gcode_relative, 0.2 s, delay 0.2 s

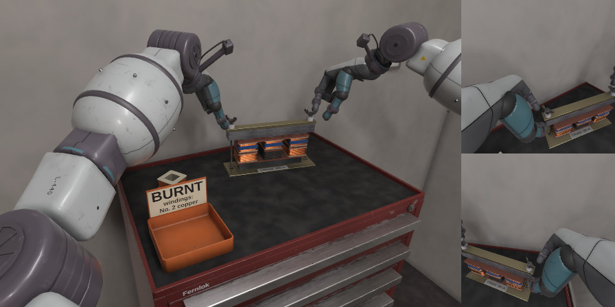R 993 -170 164, 2 42 -91, 100 -1 2, 25, tips 21 26 153, 22 88 155, 8 55 93. L 997 119 163, 2 -42 -91, -100 1 -3, 18, tips 22 -31 152, 23 -84 154, 9 -54 92. Camera 235 292 455, 86 -23 -45, -25 -97 0

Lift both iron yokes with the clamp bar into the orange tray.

T1 G91 G1 X1.7 Y1.6 Z-3.0 A0.0 B0.0 C0.0 S23.2
T2 G91 G1 X1.9 Y-0.9 Z-2.7 A0.0 B0.0 C0.0 S23.0
